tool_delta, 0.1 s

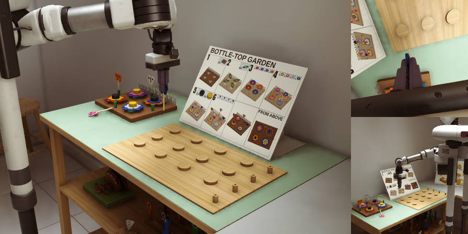R -41 441 1391, 1 100 -1, -76 0 -65, 3. Base. Camera 601, 0 37 93, 100 0 0

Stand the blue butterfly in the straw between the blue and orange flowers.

R441476495501499501497 B500500500
